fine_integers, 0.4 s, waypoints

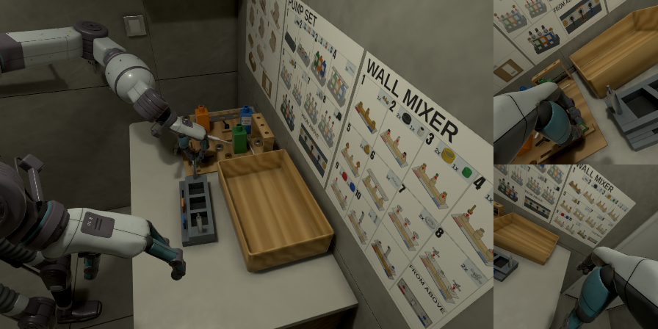R 613 -354 1210, 1 0 -100, 100 0 1, 119, tips 21 -14 152, 30 130 154, 6 130 154. L 691 225 944, 0 0 -100, -99 -16 0, 0, tips 21 -48 153, 34 -68 154, 8 -67 155. Camera 765 -637 1711, 10 72 -69, 99 -11 2
61302,-35386,120980,22186,22205,73,11900,2131,-1370,15187,2994,12971,15356,576,13033,15449,69108,22472,94369,-23948,20332,-11,0,2133,-4810,15289,3396,-6811,15442,819,-6743,15461

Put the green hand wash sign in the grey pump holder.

61270,-35408,121011,22179,22209,82,11900,2124,-1353,15192,2996,12954,15362,572,13023,15453,68775,21468,101924,-23948,20338,-2,0,2417,-7075,14417,3161,-5827,15053,777,-5613,14881
